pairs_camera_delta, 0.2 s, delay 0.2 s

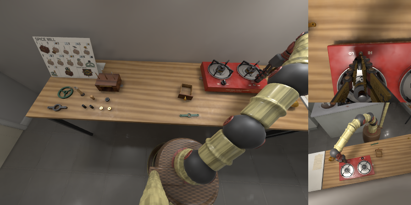R 750 -174 775, 0 48 88, -100 -4 2, 11. Base. Camera 736, 0 -47 -88

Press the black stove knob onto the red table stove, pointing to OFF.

position x=-2 y=+0 z=+0 rotation rx=+0.0 ry=-0.1 rz=+0.0 grip=-11 | base forward=+0 left=+0 turn_left=+0.0
